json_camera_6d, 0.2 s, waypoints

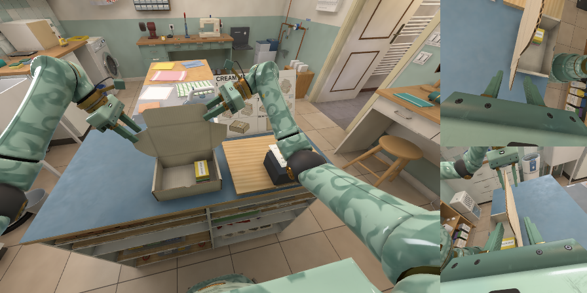R -47 -114 492, -86 47 20, -21 -68 70, 44. L -281 -42 490, 43 58 69, 21 68 -70, 44. Base. Head -12 46. Camera 524, 0 -70 -72
{"right": {"position": [-0.047, -0.114, 0.492], "rotation": [-0.467, -0.559, -0.685, -0.212, -0.681, 0.701], "gripper": 0.044}, "left": {"position": [-0.281, -0.042, 0.490], "rotation": [0.876, -0.450, -0.173, 0.211, 0.681, -0.701], "gripper": 0.044}, "base": [0.000, 0.000, 0.000], "head": [-0.201, 0.798]}

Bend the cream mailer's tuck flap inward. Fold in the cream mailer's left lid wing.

{"right": {"position": [-0.046, -0.114, 0.492], "rotation": [-0.468, -0.560, -0.684, -0.210, -0.682, 0.701], "gripper": 0.044}, "left": {"position": [-0.280, -0.041, 0.492], "rotation": [0.875, -0.455, -0.169, 0.218, 0.680, -0.700], "gripper": 0.044}, "base": [0.000, 0.000, 0.000], "head": [-0.200, 0.798]}
